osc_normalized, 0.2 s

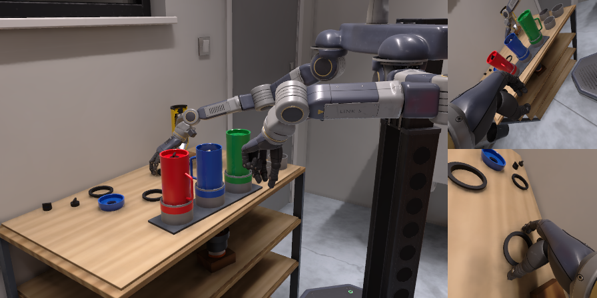R 660 -403 25, 0 0 -100, 99 17 0, 96, tips 15 -12 123, 24 106 124, 6 107 125, -10 40 66, -22 40 59. L 445 284 243, -1 1 -100, -29 96 2, 24, tips 15 -27 124, 24 -66 125, 6 -66 125, -10 -40 66, -21 -39 59. Base. Camera 697 1148 615, -16 -94 -31, -98 17 -1

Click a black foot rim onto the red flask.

[0.001, 0.002, -0.007, 0.000, 0.000, 0.000, -1.00, 0.000, 0.000, 0.000, 0.000, 0.000, 0.000, 0.000, 0.000, 0.000, 0.000, 0.000, 0.000, 0.000, 0.000, 0.000, 0.000, 0.000, 0.000, 0.000, 0.000, 0.000, 0.50, 0.000, 0.000, 0.000, 0.000, 0.000, 0.000, 0.000, 0.000, 0.000, 0.000, 0.000, 0.000, 0.000, 0.000, 0.000, 0.000, 0.000, 0.000]
